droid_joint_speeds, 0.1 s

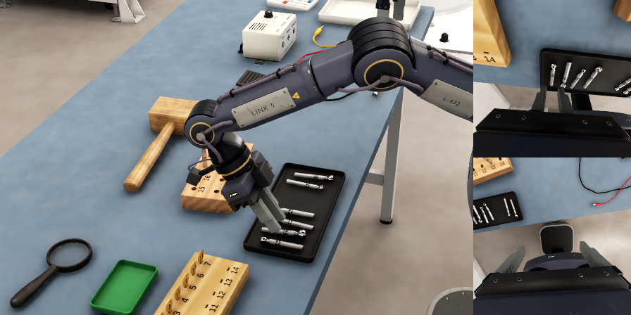R joints -32 29 20 83 -22 86 56, 375 39 291, 0 0 -100, 0 -100 0, 110. L joints 22 52 -4 56 -22 96 -10, 458 441 64, -53 -8 -85, 13 -99 1, 22. Torso joints 526. Camera 60 1336 872, 38 -73 -56, -90 -44 -5

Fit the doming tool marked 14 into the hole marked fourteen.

[0.00, 0.00, 0.00, 0.00, 0.00, 0.00, 0.00, 0.00, 0.01, 0.00, 0.00, 0.02, 0.00, -0.03, 0.00, 0.80, -0.001]
